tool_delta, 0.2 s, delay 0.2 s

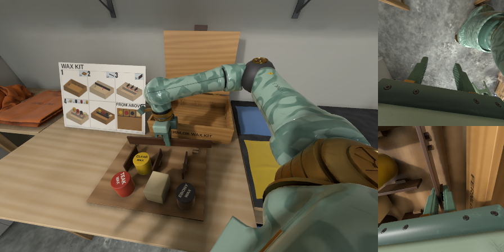R -81 389 367, 5 100 -1, 11 1 99, 11. L -343 198 -87, 0 100 -1, 91 -1 -41, 54. Base. Head -46 40. Camera 436, 0 64 77, 100 0 0

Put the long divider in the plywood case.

R499500489500500500489 L500500500 B500500500 E500501
